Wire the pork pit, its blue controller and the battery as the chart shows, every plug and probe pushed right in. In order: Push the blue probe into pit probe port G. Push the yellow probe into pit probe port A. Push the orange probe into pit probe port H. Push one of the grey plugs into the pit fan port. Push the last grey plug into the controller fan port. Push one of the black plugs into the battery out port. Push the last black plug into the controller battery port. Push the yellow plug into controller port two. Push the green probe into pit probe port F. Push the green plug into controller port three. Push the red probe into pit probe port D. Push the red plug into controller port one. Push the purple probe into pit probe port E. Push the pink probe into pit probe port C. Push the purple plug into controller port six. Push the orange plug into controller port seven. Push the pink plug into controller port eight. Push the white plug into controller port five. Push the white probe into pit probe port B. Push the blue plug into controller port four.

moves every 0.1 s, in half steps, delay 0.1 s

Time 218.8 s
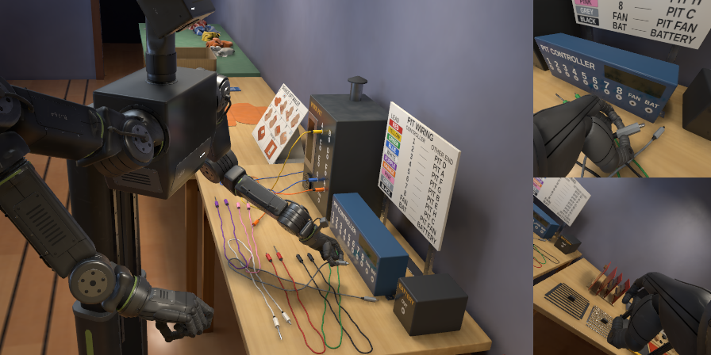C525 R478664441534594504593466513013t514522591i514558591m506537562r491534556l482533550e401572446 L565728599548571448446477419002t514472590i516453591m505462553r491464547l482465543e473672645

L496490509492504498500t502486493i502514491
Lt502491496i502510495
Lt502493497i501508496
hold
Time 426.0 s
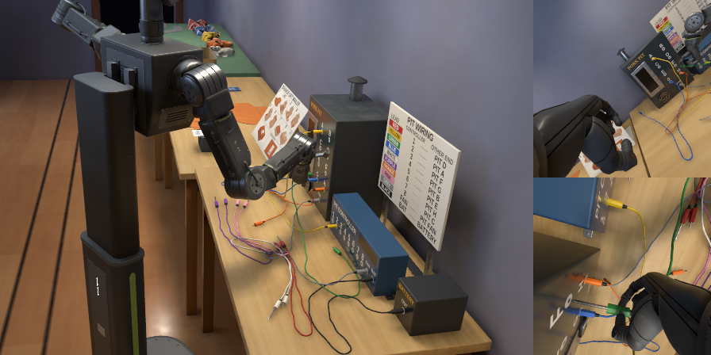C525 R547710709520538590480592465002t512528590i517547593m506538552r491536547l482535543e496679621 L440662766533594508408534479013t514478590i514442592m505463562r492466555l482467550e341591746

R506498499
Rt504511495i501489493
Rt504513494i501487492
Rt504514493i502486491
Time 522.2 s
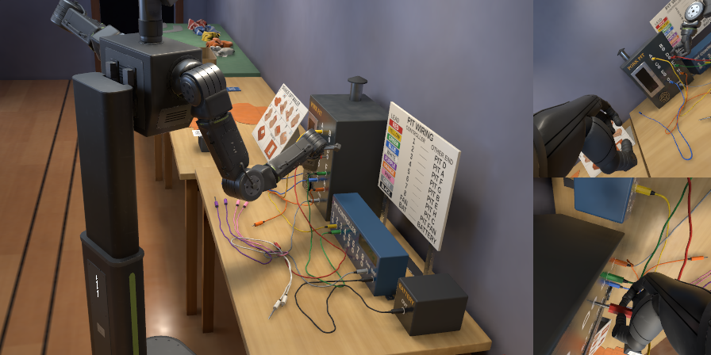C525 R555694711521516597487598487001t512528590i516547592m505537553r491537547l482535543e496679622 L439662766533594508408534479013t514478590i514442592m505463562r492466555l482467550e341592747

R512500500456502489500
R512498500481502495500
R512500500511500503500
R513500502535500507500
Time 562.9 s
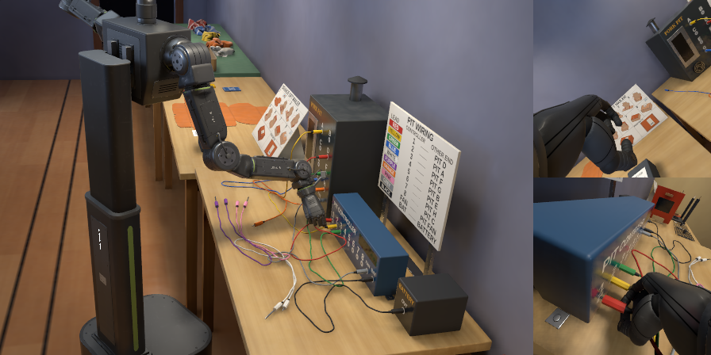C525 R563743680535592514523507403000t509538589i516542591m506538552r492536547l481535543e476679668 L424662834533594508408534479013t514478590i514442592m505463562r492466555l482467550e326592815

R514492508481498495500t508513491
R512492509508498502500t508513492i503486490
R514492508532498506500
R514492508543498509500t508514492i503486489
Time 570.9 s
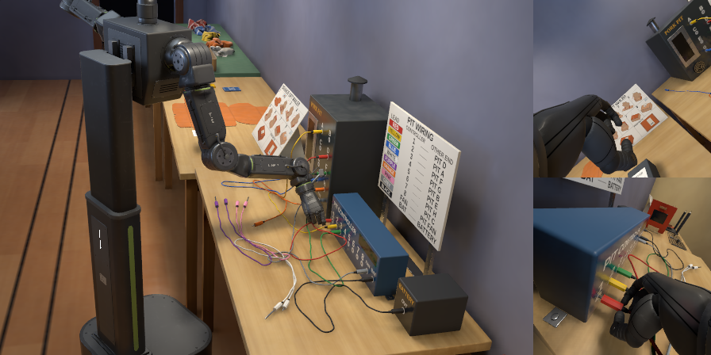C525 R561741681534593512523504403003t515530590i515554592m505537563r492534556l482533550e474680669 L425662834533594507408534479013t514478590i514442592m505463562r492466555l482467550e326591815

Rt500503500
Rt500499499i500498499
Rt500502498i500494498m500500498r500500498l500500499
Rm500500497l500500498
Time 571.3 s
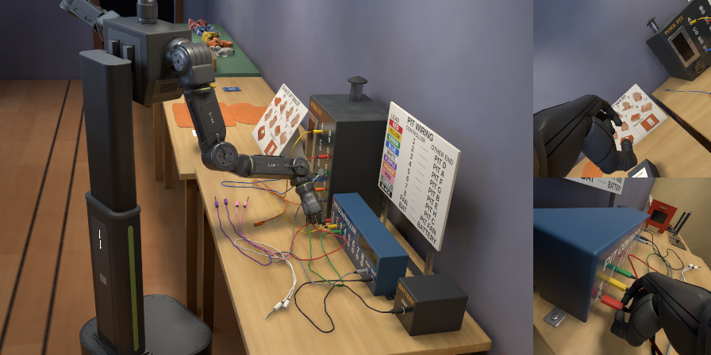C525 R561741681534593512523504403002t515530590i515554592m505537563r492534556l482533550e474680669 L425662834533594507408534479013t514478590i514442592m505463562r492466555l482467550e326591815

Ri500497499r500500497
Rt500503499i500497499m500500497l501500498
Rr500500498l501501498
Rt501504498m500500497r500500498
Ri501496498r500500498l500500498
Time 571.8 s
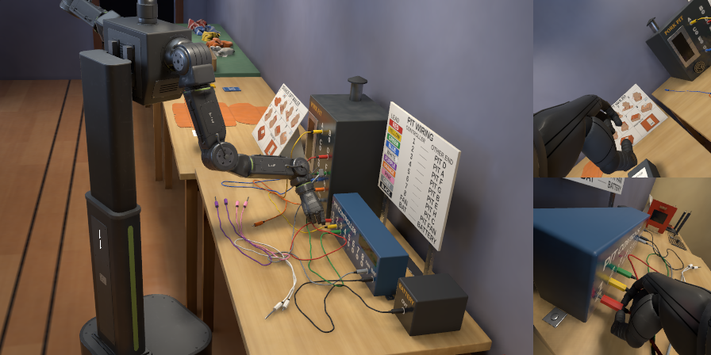C525 R561741681534593512523504403001t515531590i515552591m505537557r492534551l483534546e474680669 L425662834533594507408534479013t514478590i514442592m505463562r492466555l482467550e326591815

Rm500500497r500500498l500500498
Rr500500498
Rm500500498r500500498l500501498
Rm500500498r500501498
Rm500501498
hold
Rt500504498i500495498r499501499l500501499
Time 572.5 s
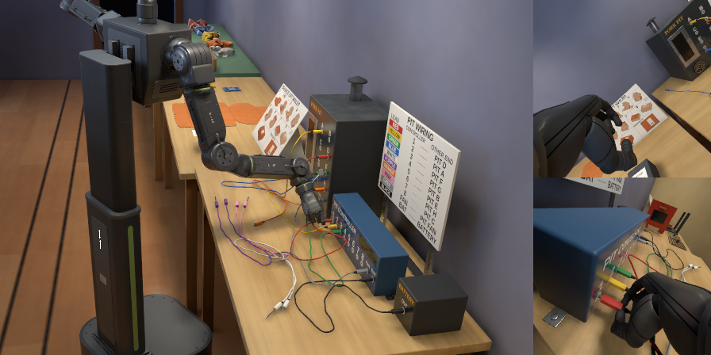C525 R561741681534593512523504403001t515531590i515552591m505538553r492534548l482534543e474680669 L425662834533594507408534479013t514478590i514442592m505463562r492466555l482467550e326592815

R503500498508500502500t501507497i501492497l500501500
R509504495524500504500t501509495i502490495r500501499
R511504495536500506500t502510495r500501500
R514504496545500508500t502511494i502489494
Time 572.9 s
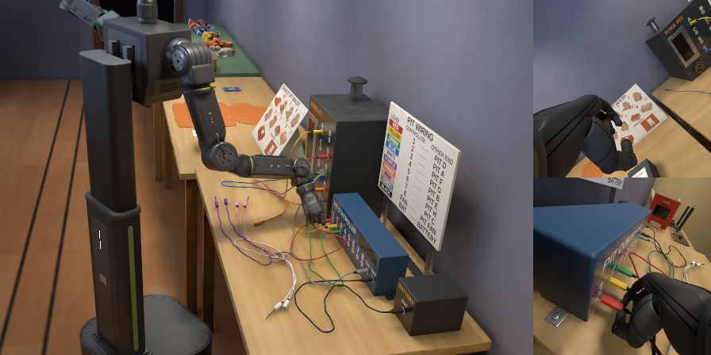C525 R562742681532592521523514404000t514531589i515551591m505538553r492535547l482535543e474679668 L424662834533594507408534479013t514478590i514442592m505463562r492466555l482467550e326592815

R512502497548500510500t503513493i502488494
R512500497548500510500t504514492i503487493r500501499
Rt504515492
R513502499503500501500
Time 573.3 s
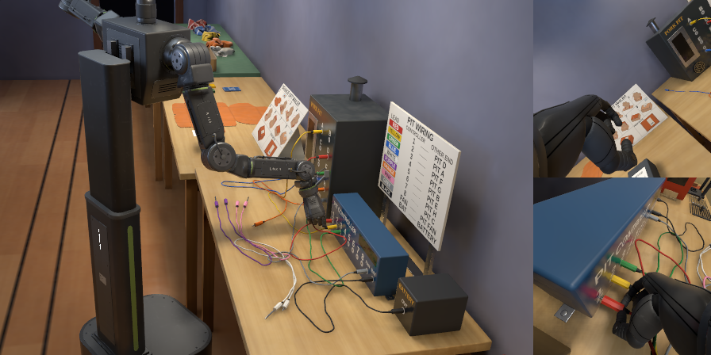C525 R562741681528586542521538410000t513531589i515550591m505538553r492536547l482535543e474679665 L424662834533594507408534479013t514478590i514442592m505463562r492466555l482467550e326592815

R514504501478498495500
R515504502463498492500
R516504504456498489500
R515502505453500489500
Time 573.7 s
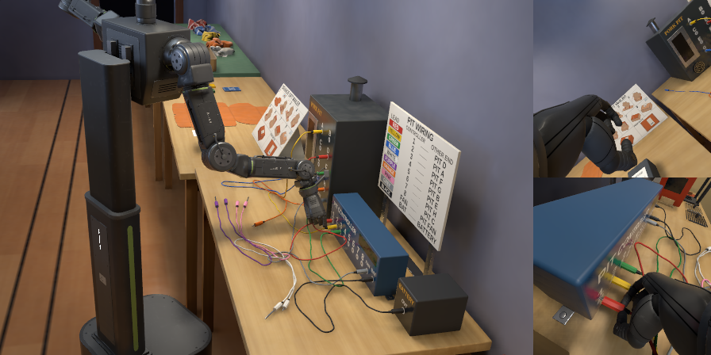C525 R563742681531591528522522405000t512532589i515550591m505538553r492536547l482535543e474679668 L424662834533594507408534479013t514478590i514442592m505463562r492466555l482467550e326592815

R515500505462500491500
R512500504475500494500
Rt507515492
hold
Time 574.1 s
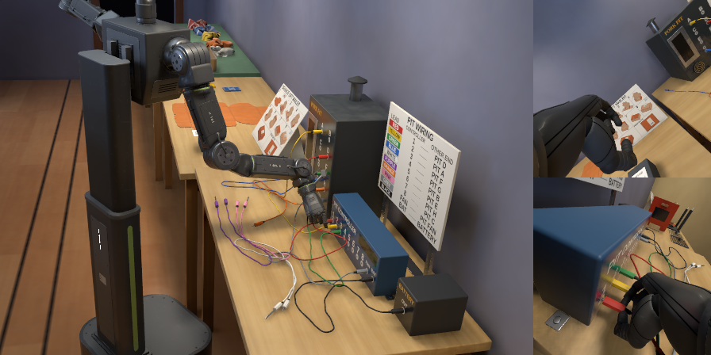C525 R563742681535593512522505403000t512532589i515550591m505538553r492536547l482535543e476679671 L424662834533594507408534479013t514478590i514442592m505463562r492466555l482467550e326592815

hold
R507500500
R502500499t505511494i502490495
R503500498t502504498i501496498
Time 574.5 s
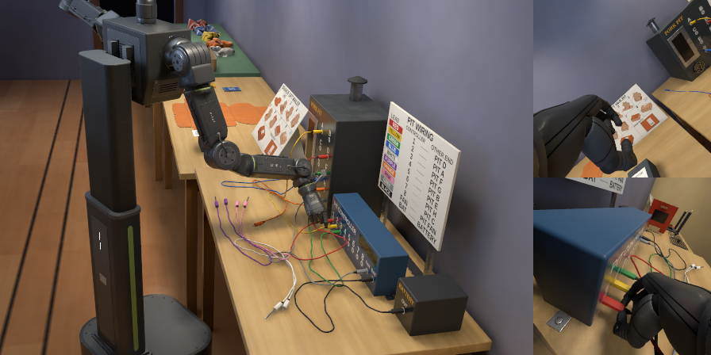C525 R563742681535593512523504403000t512532589i515551591m505538553r492536547l482535543e476679671 L424662834533594507408534479013t514478590i514442592m505463562r492466555l482467550e326592815

Rt500499500i500501500
hold
Rt500498500i500502500
R498500497t500498500
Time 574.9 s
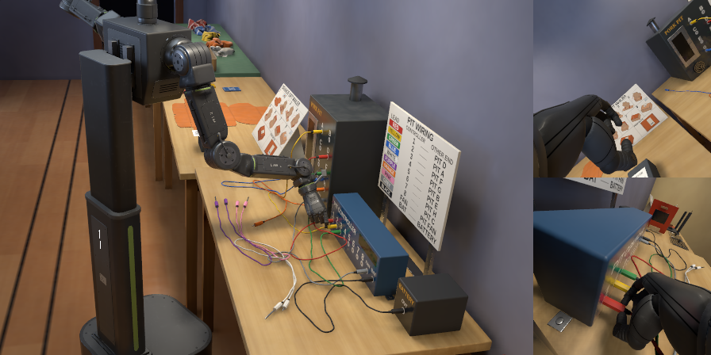C525 R564742681535593512523504403003t512529590i515552591m505538553r492536547l482535543e476679671 L424662834533594507408534479013t514478590i514442592m505463562r492466555l482467550e326592815

Rt500497501i499503500
R495500496t500497500i499503500
Rt500498500i499504500
R498500497500500500500
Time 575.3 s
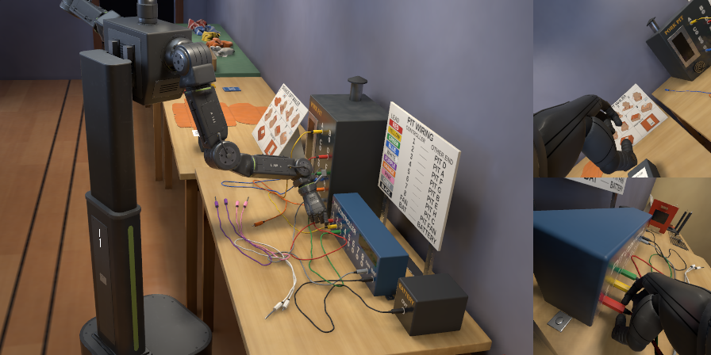C525 R564742681535593512523504403007t512526590i515554590m505538553r492536547l482535543e475680671 L425662834533594507408534479013t514478590i514442592m505463562r492466555l482467550e326591815

hold
hold
R494488494499494498500t500501500
R485472490500486496500
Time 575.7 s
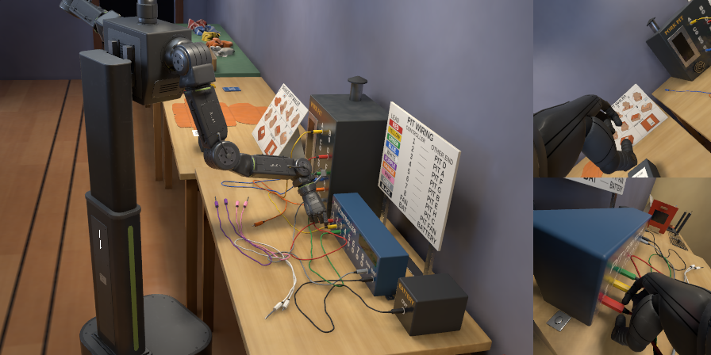C525 R563741681535593512523503403008t512526590i515555590m505538553r492536547l482535543e475680671 L424662835533594507408534479013t514478590i514442592m505463562r492466555l482467550e326591815

R466452490497472490500i499502501
R445438494496460486500t501497500m500499502r500500501l500500501
R421438508495452484500i500499500m500500505r500497503l501498503
R402446524493448485500t502495500i500500501m500500505r500499504l500499503e403480409
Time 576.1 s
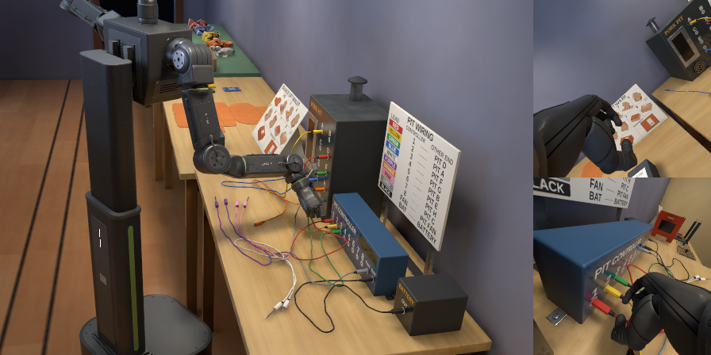C525 R556733680538591516541499409010t512525590i514557591m505537555r492535548l482535544e464679659 L425662834533594507408534479013t514478590i514442592m505463562r492466555l482467550e326591815

R389464537494450487500t501497501m500500505r500498504l501498503e405474420
R383478546495452491500t501498501i500501500m500499504r500499505l500498503e407472432
R378492546496456493500m500499504e411472446
R376500547498460497500r500500503e415470456
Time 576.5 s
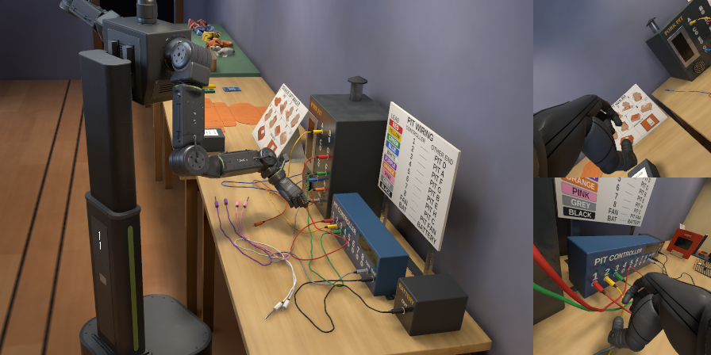C525 R538728687538590523564493423013t514522591i514558592m505537561r492533554l482532548e448675647 L424662834533594507408534479013t514478590i514442592m505463562r492466555l482467550e326592815

R375506545499464498500l500500501e422470463
R377508544498466501500e427468469
R376512543498466501500e431468474
R376514543498466504500l500501501e435468478
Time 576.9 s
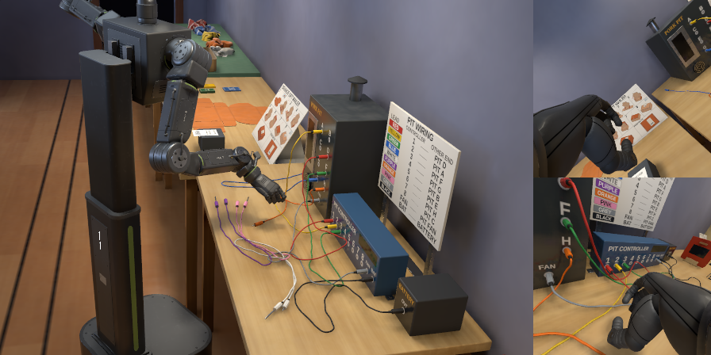C525 R517729694533590529578491438013t514522591i514558591m505536562r492534555l482532549e436670642 L424662834533594507408534479013t514478590i514442592m505463562r492466555l482467550e326591815

R378516541498468504500e439468481
R378518541499468505500e446470484
R383518538499468505500e452470487
R389518537500470507500e459474487
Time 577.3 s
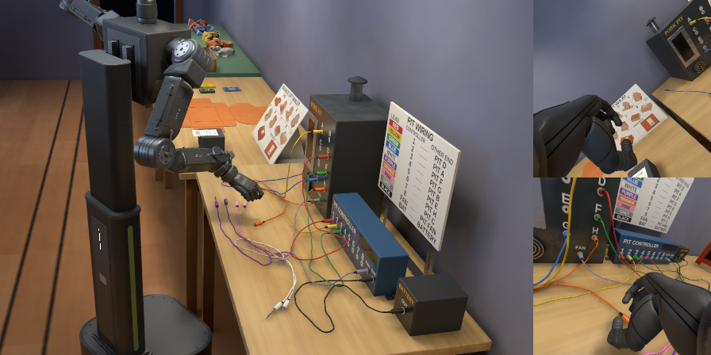C525 R497731701525591533588492453013t514522591i514558591m505536562r492534555l482533550e426666639 L424662834533594507408534479013t514478590i514442592m505463562r492466555l482467550e326592815

R410514529499476505500e469478491
R435510521500482504500
R464506510
R484504505
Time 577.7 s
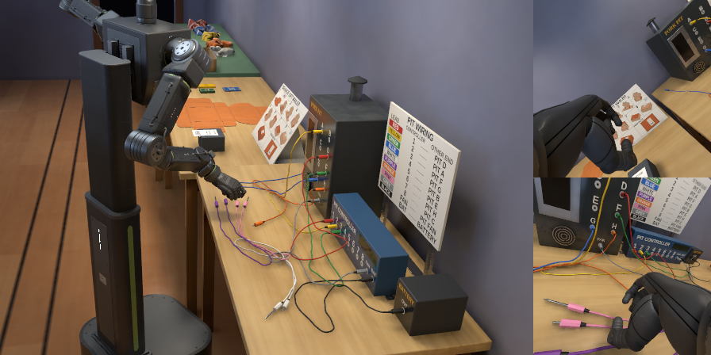C525 R484733705519592535593494464013t514522591i514558591m505536562r492534555l482533550e422663638 L424662834533594507408534479013t514478590i514442592m505463562r492466555l482467550e326592815

hold
hold
hold
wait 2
B501496500
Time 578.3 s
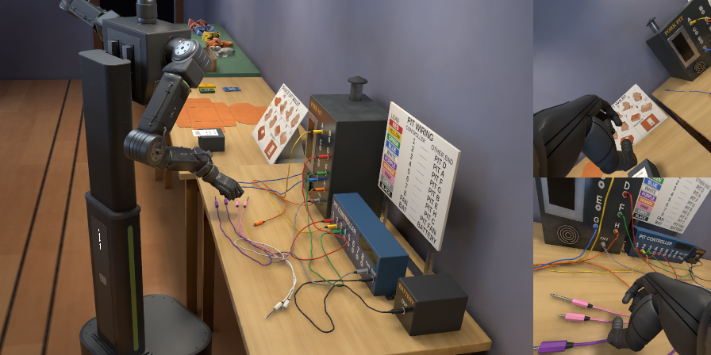C525 R483733706519592535593495464013t514522591i514558591m505536562r492534555l482533550e422662638 L424662834533594507408534479013t514478590i514442592m505463562r492466555l482467550e326592815

B506484500
B511469501
B515458501
B517453501
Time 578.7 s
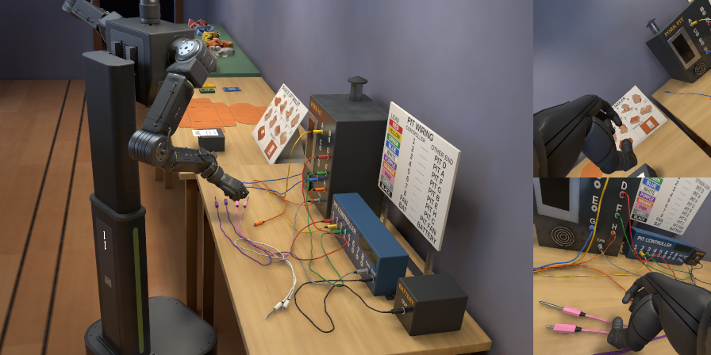C525 R493733701519592535593494464013t514522591i514558591m505536562r492534555l482533550e433662632 L433662829533594507408534479013t514478590i514442592m505463562r492466555l482467550e336592810

B516456500
B512467500
B506483500
hold
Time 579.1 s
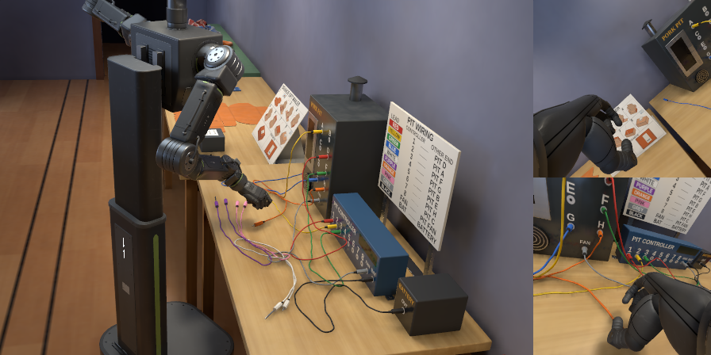C525 R509734693518592535593496464013t514522591i514558591m505536562r492534555l482533550e446662626 L450662821532594508408533479013t514478590i514442592m505463562r492466555l482467550e349591803

hold
hold
hold
hold
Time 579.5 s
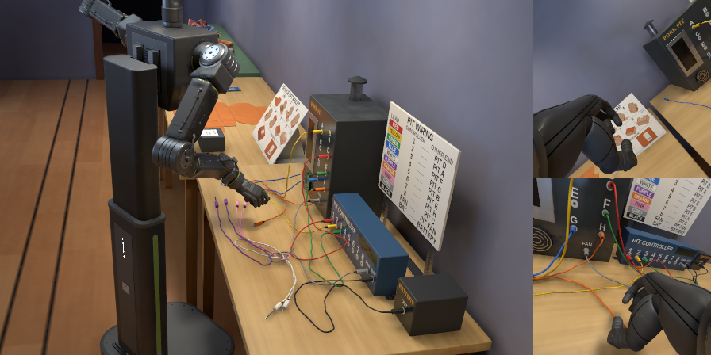C525 R506733694519592535593494464013t514522591i514558591m505536562r492534555l482533550e446662626 L446663823533594507408534479013t514478590i514442592m505463562r492466555l482467550e349592803

hold
hold
hold
R484500505500496500500
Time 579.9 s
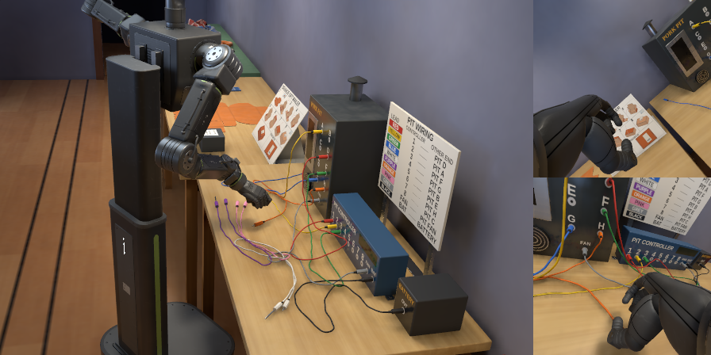C525 R507733694519592535593495464013t514522591i514558591m505536562r492534555l482533550e446662626 L448662822533594508408534479013t514478590i514442592m505463562r492466555l482467550e349592803

R472504508499492503500
R448510515500486504500
R426512521501478506500e488486491
R405514529501472506500e506486482
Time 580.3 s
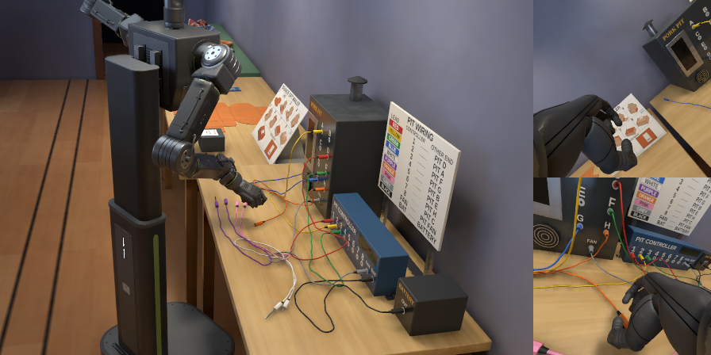C525 R500735696515592536595496471013t514522591i514558591m505536562r492534555l482533550e444661626 L448662822533594508408534479013t514478590i514442592m505463562r492466555l482467550e349592803

R394514534504468507500e513488478
R391514536506464506500e508488483
R394512537510462505500e502488487
R401514537514458503500e505492490
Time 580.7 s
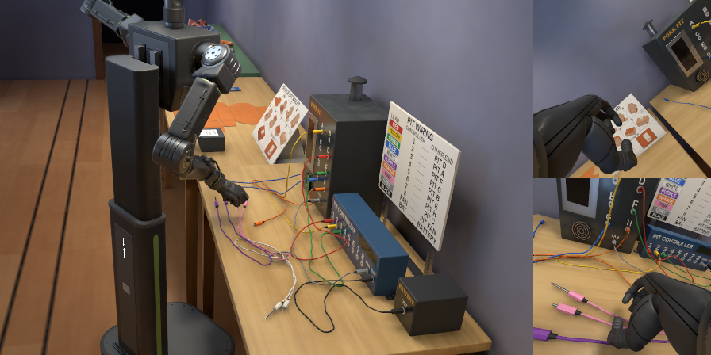C525 R482737702505591540599499489013t514522591i514558591m505536562r492534555l482533550e445659623 L447662822533594507408534479013t514478590i514442592m505463562r492466555l482467550e349591803

R414518536517458501500e515500491
R438520528517462501500e521506492
R461518521513470502500e523508495
R481512511508482502500
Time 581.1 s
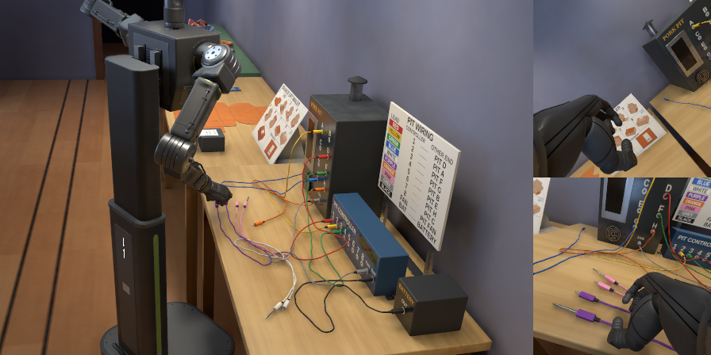C525 R470740708495588548599500510013t514522591i514558591m505536562r492534555l482533550e447660622 L447662822533594508408534479013t514478590i514442592m505463562r492466555l482467550e349592803

hold
hold
hold
R503508512
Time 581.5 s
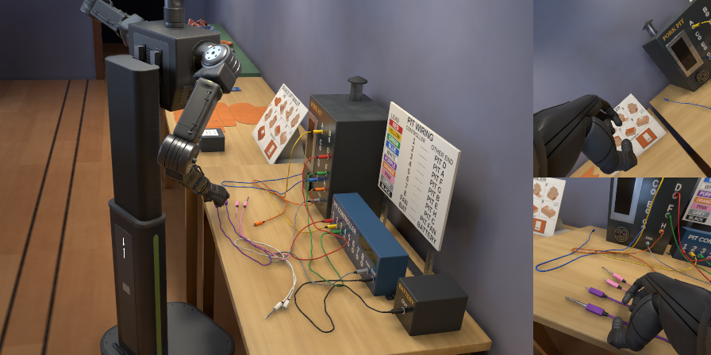C525 R469740709493587549599500514013t514522591i514558591m505536562r492534555l482533550e448660622 L447662822533594508408534479013t514478590i514442592m505463562r492466555l482467550e349592803

R503518528
R503528547503498501500
R504536556
R503536547
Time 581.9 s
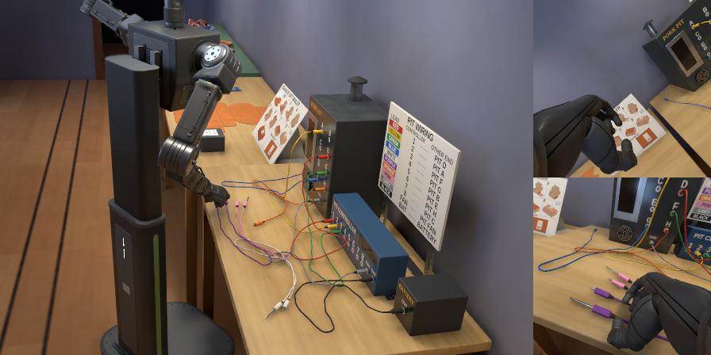C525 R469744715493586550599500515013t514522591i514558591m505536562r492534555l482533550e448665628 L447662822533594508408534479013t514478590i514442592m505463562r492466555l482467550e349592803

R502532529
R500528512
R501526502
R502522499e512512509
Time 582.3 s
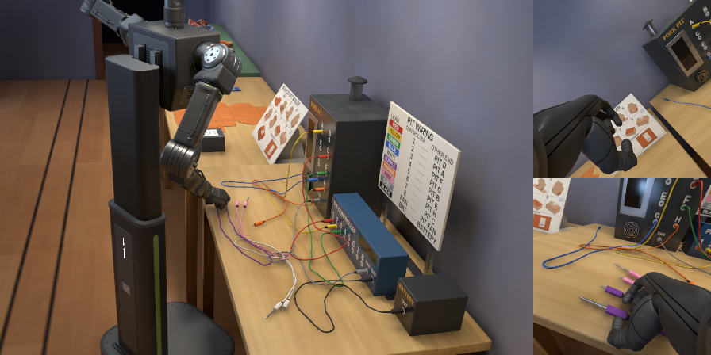C525 R469749719492586550599500515013t514522591i514558591m505536562r492534555l482533550e448668633 L447662822533594508408534479013t514478590i514442592m505463562r492466555l482467550e349592803

R502516499e516512504
R501510497e515508502
hold
hold
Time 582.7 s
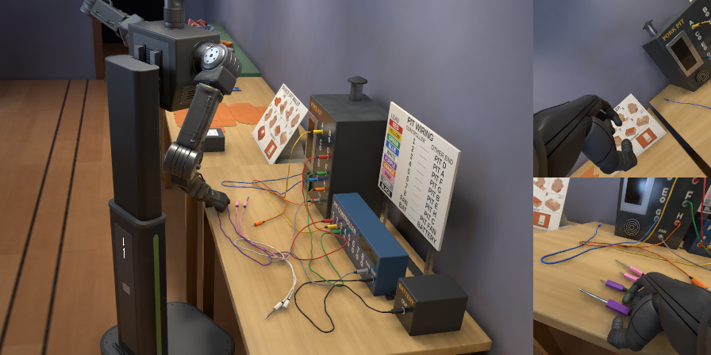C525 R469751719492586550599500515013t514522590i514558591m505536562r492534555l482533550e450670633 L447662822533594508408534479013t514478590i514442592m505463562r492466555l482467550e349591803

R502502499t500499500
hold
hold
Rm500500501
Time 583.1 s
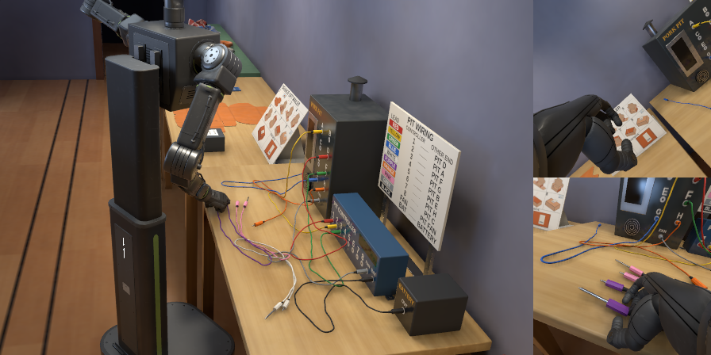C525 R469751719492586550599500515013t514522590i514558591m505536562r492534555l482533550e450670633 L447662822533594508408534479013t514478590i514442592m505463562r492466555l482467550e349592803

hold
Rt500504501i500496501
R502500499
Rt500504500i500495500
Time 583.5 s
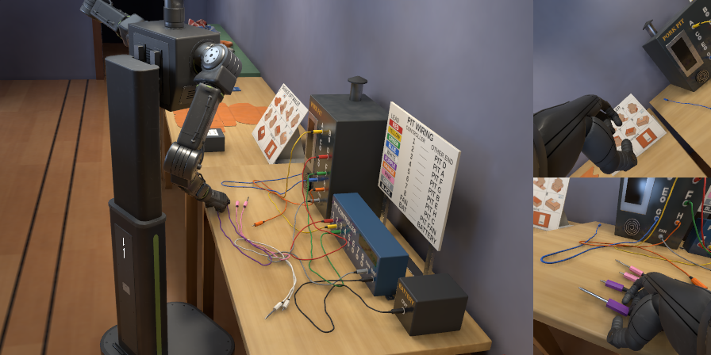C525 R469751719492586550599500515009t515524591i514555592m505536562r492534555l482533550e450670633 L447662822533594508408534479013t514478590i514442592m505463562r492466555l482467550e349592803

R502500499t500503500i501495500
Ri501495500
Rt500502500i501495500
Rt500502500i500499500
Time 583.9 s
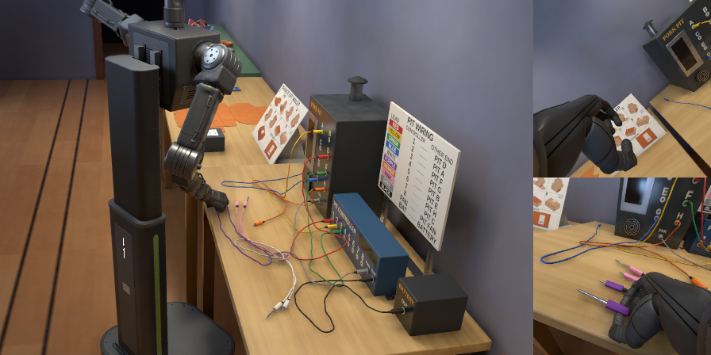C525 R469751719492586550599500515004t515526591i515550592m505536562r492534555l482533550e450670633 L447662822533594508408534479013t514478590i514442592m505463562r492466555l482467550e349592803

Rt500500499i500498499
Rt500503498i501495498m500500498r500500499l501500499
Rt500505498i501493497m500500497r500500497l501500498
Rt500504498
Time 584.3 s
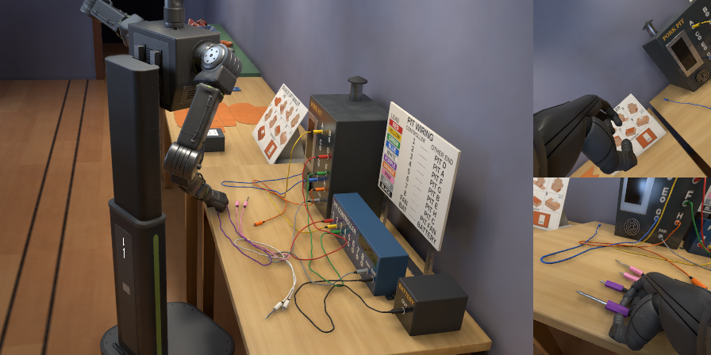C525 R469751719492586550599500515003t515527590i516548592m505536561r492534554l482533549e450670633 L447662822533594508408534479013t514478590i514442592m505463562r492466555l482467550e349592803

Rt500503499i500497499m500500497l500500498
Rr500500498l500500498
Rm500500498
Rr500501499l500501499
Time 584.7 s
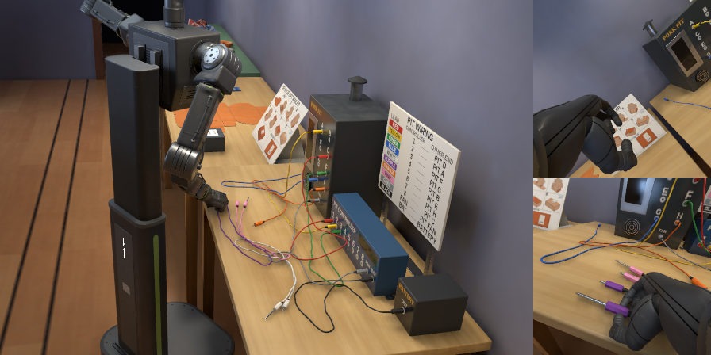C525 R469751719492586550599500515003t515526591i515548592m505536557r492534551l482534546e450670633 L447662822533594508408534479013t514478590i514442592m505463562r492466555l482467550e349592803

hold
Rt500504498i501496498
R502492499501502502500t500507497i501493496m500501499r500501499l500500499
R502482499503506505500t501508497i502492496m500500498r500500498l500500498
R506466499508512509500m500500497r500500498
R511454498511520514500r500500498l500501498
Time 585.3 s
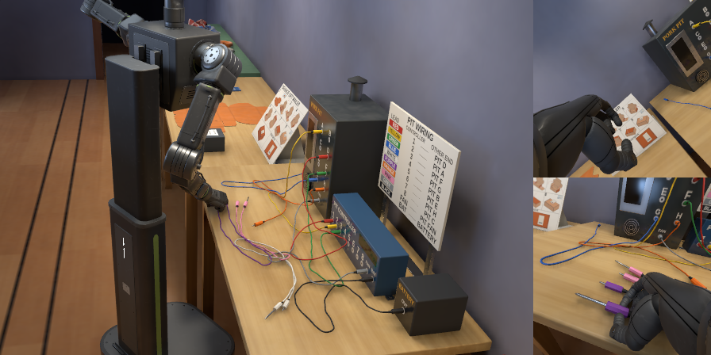C525 R469750719492586551599501513003t514527590i516547592m505537556r492535550l482534545e449669632 L447662822533594508408534479013t514478590i514442592m505463562r492466555l482467550e349592803

R518442499516526518500t501508497m500501498
R528436497519530524500t501510496i500491495r499501498
R546430491524536528500t502512494i501489493m500501499
R563426480527542533500t503513493i502488492e513474459
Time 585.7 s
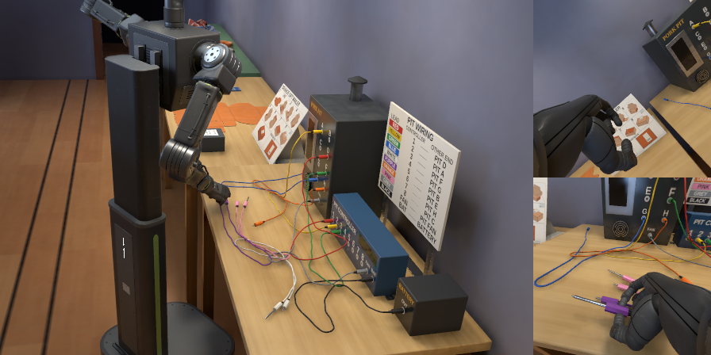C525 R472740719491580559599512499003t514527590i515547592m505538553r492535548l482535543e448665628 L447662822533594507408534479013t514478590i514442592m505463562r492466555l482467550e349592803

R583424471530546533500t503515492i503487492r500501499e529474455
R597426462531546535500t502516492i503486491
R608430458529546536500t502517491i503485490
R613438455530546538500
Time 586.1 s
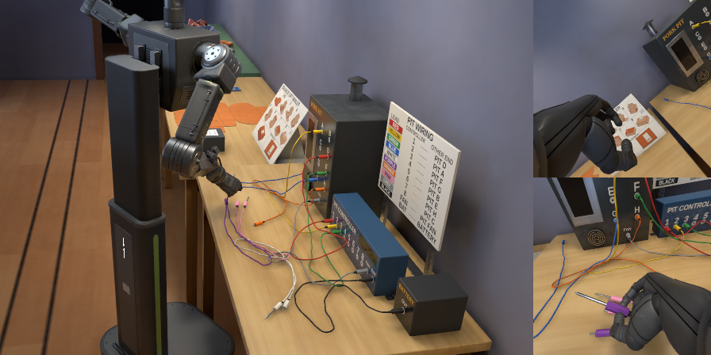C525 R486727715493568573592533478002t514528590i516547591m505538553r491536547l482535543e454660620 L447662822533594507408534479013t514478590i514442592m505463562r492466555l482467550e349592803

R617444457530546538500e572474456
R619452461531546540500e578476462
R616456476531548540500e580486475
R612462493532548541500e564502494
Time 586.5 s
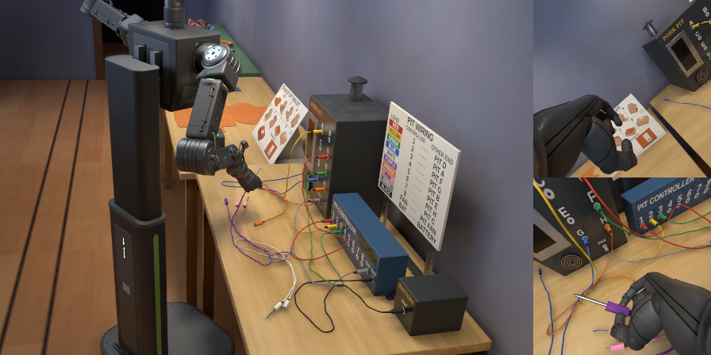C525 R505718708500553585574557464002t514528590i516547591m505538553r491536547l482535543e466656613 L447662822533594507408534479013t514478590i514442592m505463562r492466555l482467550e349592803

R603466519530546542500e537530522
R593470542533546543500e516554549
R582474562533544543500e498578578
R575478574533544543500e495586596
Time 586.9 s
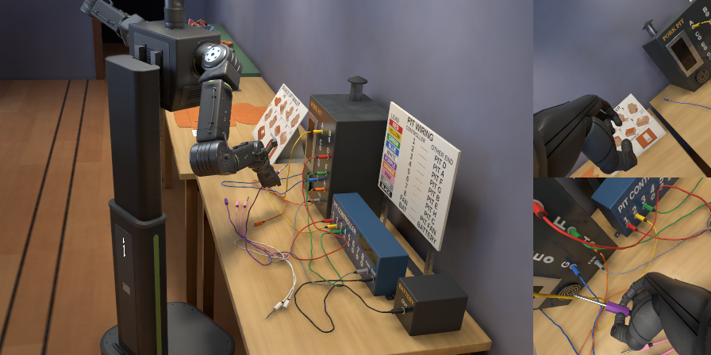C525 R523712712513539591547579460002t514528590i516547591m505538553r491536547l482535543e471663619 L448662822533594508408534479013t514478590i514442592m505463562r492466555l482467550e349592803

R569484575531542544500e499582606
R563488569529538541500e496572610
R548496553525530534500e497554591
R533500536519522524500e499534564
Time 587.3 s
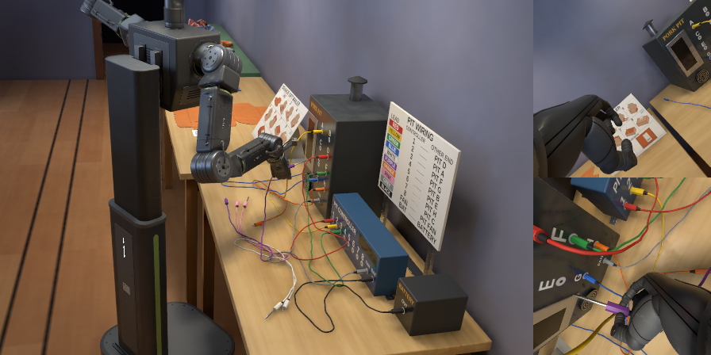C525 R534709724527527593517593468002t514528590i516547591m505538553r491536547l482535543e471675636 L448662822533594508408534479013t514478590i514442592m505463562r492466555l482467550e349592803

R518502517511514514500e502518534
Rt502512494i502488493l500500499e502508515 L500498496
Rt502508497i501492496m500500499
hold
